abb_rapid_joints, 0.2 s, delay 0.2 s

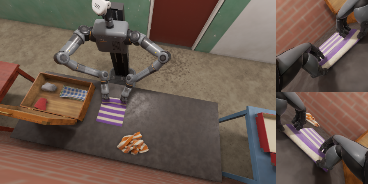R joints 87 43 -126 120 0 -69 134, 500 -14 808, 31 6 -95, 94 15 32, 35, tips 17 21 123, 26 73 124, 6 72 124, -15 73 121. L joints 66 74 -113 123 -22 -46 118, 506 142 808, 30 -8 -95, -91 26 -31, 35, tips 17 -21 123, 26 -72 125, 6 -73 124, -15 -73 121. Torso joints 618. Base. Camera 930 286 1999, -39 -1 -92, -9 100 3
T_ROB_R: MoveAbsJ [86.9,42.7,-126.0,120.4,0.1,-69.5,133.7], vmax, fine, tool0;
T_ROB_R: g_MoveTo 34.6;
T_ROB_R: Set_thumb [16.8,21.5,123.3];
T_ROB_R: Set_index [25.9,72.7,124.5];
T_ROB_R: Set_middle [5.6,72.4,124.4];
T_ROB_R: Set_ring [-14.9,73.0,121.0];
T_ROB_L: MoveAbsJ [66.0,74.3,-112.8,122.9,-22.2,-45.7,118.2], vmax, fine, tool0;
T_ROB_L: g_MoveTo 35.0;
T_ROB_L: Set_thumb [16.7,-20.9,123.5];
T_ROB_L: Set_index [25.8,-72.1,124.5];
T_ROB_L: Set_middle [5.6,-72.7,124.3];
T_ROB_L: Set_ring [-14.9,-73.0,120.9];
Set_torso [617.8];
Set_base [0.0,0.0,0.0];

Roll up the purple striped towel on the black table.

T_ROB_R: MoveAbsJ [86.3,42.1,-126.1,119.6,-0.3,-69.4,134.0], vmax, fine, tool0;
T_ROB_R: g_MoveTo 34.7;
T_ROB_R: Set_thumb [16.9,21.3,123.3];
T_ROB_R: Set_index [25.8,73.0,124.5];
T_ROB_R: Set_ring [-14.7,72.9,121.3];
T_ROB_L: MoveAbsJ [65.4,73.8,-112.6,122.1,-22.7,-45.5,118.6], vmax, fine, tool0;
T_ROB_L: g_MoveTo 35.2;
T_ROB_L: Set_thumb [16.2,-20.6,123.5];
T_ROB_L: Set_index [25.9,-72.2,124.5];
T_ROB_L: Set_ring [-14.8,-72.9,120.6];
